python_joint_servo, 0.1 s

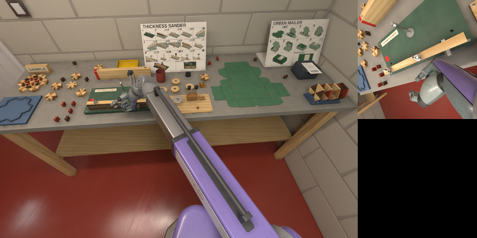R joints -48 90 209 39 -70 79, 443 686 108, -61 75 -24, 43 7 -90, 11, tips 15 26 122, 15 69 123, 6 36 87, -8 31 78, -18 32 70. Torso joints 598. Base. Camera 26 198 730, 57 20 -80, 33 -94 0
arm.servo_j([-0.846, 1.562, 0.209, 0.689, -1.226, 1.380])
arm.gripper.move(0.011)
arm.move_thumb(0.015, 0.026, 0.122)
arm.move_index(0.015, 0.069, 0.123)
arm.move_middle(0.006, 0.036, 0.087)
arm.move_ring(-0.008, 0.031, 0.078)
arm.move_little(-0.018, 0.032, 0.070)
torso.move(0.598)
base.move(0.000, 0.000, 0.000)

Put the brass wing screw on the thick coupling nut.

arm.servo_j([-0.841, 1.564, 0.222, 0.735, -1.300, 1.750])
arm.move_thumb(0.015, 0.027, 0.121)
arm.move_index(0.014, 0.069, 0.123)
arm.move_ring(-0.008, 0.031, 0.077)
arm.move_little(-0.018, 0.032, 0.071)
